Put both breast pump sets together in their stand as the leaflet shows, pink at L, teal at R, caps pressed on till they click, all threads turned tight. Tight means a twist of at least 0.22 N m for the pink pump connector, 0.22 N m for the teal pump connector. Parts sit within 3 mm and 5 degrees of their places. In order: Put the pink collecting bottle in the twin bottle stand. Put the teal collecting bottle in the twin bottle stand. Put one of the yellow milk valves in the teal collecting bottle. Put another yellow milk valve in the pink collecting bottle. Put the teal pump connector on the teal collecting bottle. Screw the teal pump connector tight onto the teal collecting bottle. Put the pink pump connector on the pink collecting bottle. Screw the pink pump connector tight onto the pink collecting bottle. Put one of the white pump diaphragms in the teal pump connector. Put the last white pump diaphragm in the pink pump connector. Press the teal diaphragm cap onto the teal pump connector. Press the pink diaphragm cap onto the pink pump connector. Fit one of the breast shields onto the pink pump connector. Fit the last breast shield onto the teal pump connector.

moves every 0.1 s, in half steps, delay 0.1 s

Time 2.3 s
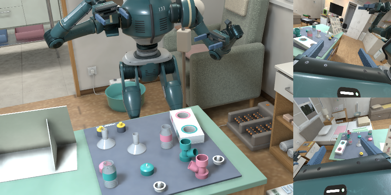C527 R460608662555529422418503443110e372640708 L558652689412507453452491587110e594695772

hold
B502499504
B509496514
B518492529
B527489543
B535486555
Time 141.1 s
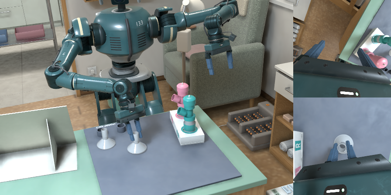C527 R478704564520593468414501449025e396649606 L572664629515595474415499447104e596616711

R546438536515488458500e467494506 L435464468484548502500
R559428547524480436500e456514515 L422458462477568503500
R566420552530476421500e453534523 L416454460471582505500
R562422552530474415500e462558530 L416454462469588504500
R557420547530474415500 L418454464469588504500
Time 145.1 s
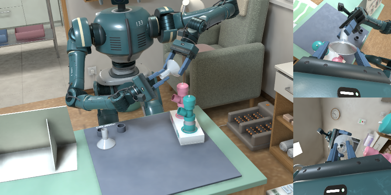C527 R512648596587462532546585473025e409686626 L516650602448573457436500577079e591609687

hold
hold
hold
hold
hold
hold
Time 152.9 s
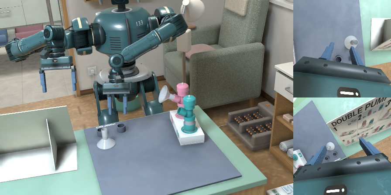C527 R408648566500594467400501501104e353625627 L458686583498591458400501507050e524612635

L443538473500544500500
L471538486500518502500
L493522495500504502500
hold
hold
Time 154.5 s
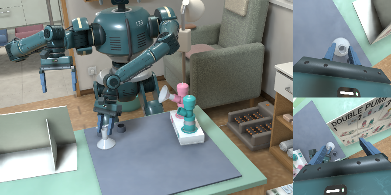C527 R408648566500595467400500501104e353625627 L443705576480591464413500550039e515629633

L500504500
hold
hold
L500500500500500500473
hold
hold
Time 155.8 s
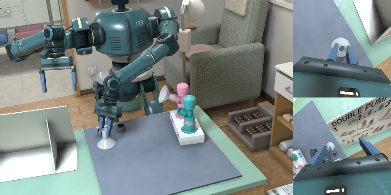C527 R409648566500594467400501501104e353625627 L443706576480591464413500550024e515630633

R552496506483472488500 L525442495504504521500
R571494509474456481500 L543422491505506539500
R583490510467440476500 L554406490509510561500
R587488511461430473500 L558398491511512578500
R585486512459426471500 L558392487512514588500
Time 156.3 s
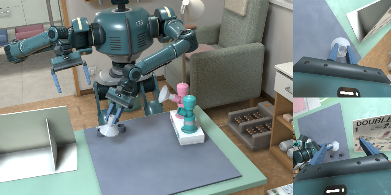C527 R423647568525586455406510469104e350628630 L450689575454583469419475553024e536628634

R585486516459424469500e472516535 L560388487511514592500
R584486518460424467500e483512524 L566388486511514592500
R586484520460426467500e500520504 L570386488510514588500
R586486520463436471500 L570394488509512576500
R580490518470450478500 L562406489507508559500
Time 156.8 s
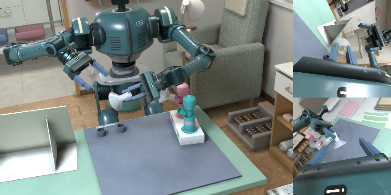C527 R448643574578552466457507410104e346633636 L469657572403520485475420554024e557653646

R561498511484470486500 L545432491505506539500
R540506501493488493500 L529458495501504522500
R520506498 L512480497501502510500
R508502499500500500500
L500498500
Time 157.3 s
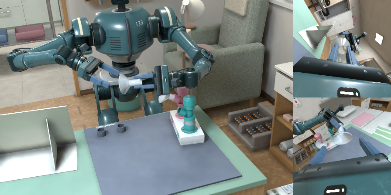C527 R460643576588542477474500403104e351638629 L478644570401495489498415552024e556658647

hold
hold
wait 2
R515506496500500500490
R529514489
R542520487
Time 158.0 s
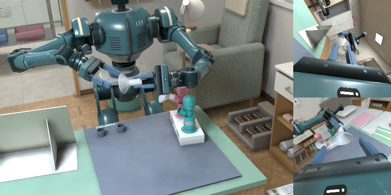C527 R461644575588542477474500403103e352638628 L478644570401496489498415552024e556658647

R544520487500498498500
R538516488
R527514491
R515508496
hold
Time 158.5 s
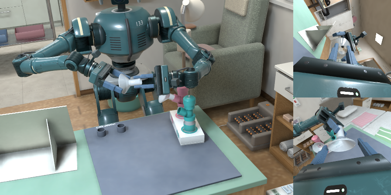C527 R471648572588541478475500403094e359641622 L478644570401496489498415552024e556658647

R500500500
R500500500500500500472
hold
hold
hold
hold
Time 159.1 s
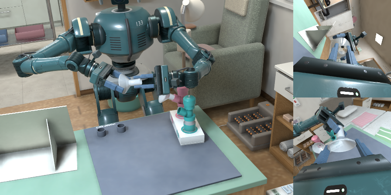C527 R472649572588541478475500403079e360641622 L478644570401496489498415552024e556658647

hold
hold
hold
L500500500500500500519
hold
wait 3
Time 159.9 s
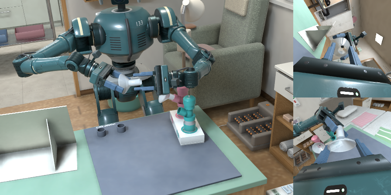C527 R472649572588541478475500403079e360641622 L478644570401496489498415552043e556658647

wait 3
L516502502
R502502500500500502500 L538502505500500498500
R512510501499498506500 L571508511503494490500
R528522503501494512500 L597516516507486479540
R549542508503486527500 L616528522515474459540
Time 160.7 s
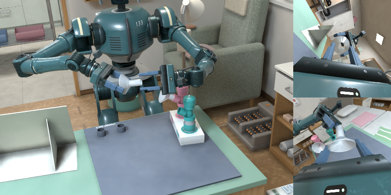C527 R473649572588543478476499403079e361641621 L486644571401499487494414551043e561657650

R567562512503478545500 L622534525521464440540
R581578516504468563500e625468429 L626536525525456428539
R585584516505462573500e659456431 L624538525527452425500
R581578516504466565500 L620538527527452423500
R575568515504474551500 L623534529528450421500
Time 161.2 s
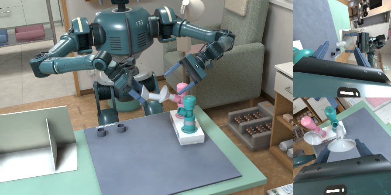C527 R490666575563577498500497400079e387635606 L517654577424552461437426524084e585638668

R555548509501486528500 L629534532527450423500
R540530505499494512500 L633532534527452425500
R520514502500500502500 L623526533524460436500
L607520531518468450500
L580518524514480467500e501486506
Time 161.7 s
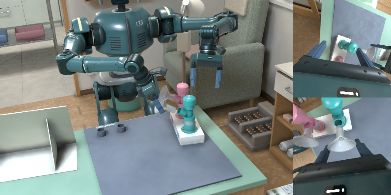C527 R504678578541591506514500401079e412633603 L551662586493591460404482477096e588621675

L550512516508490483500e501488506
L525506507505496493500e502496504
hold
hold
L498500500500500500500
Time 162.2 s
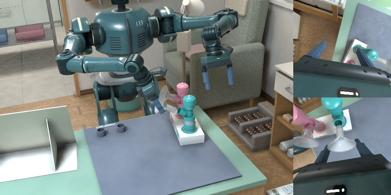C527 R504678578542591506513500401079e411633603 L564664590512593466406500466096e589619676

hold
R504500500
R508500501500502500500
R510498503500504500500
R512498503500504500500
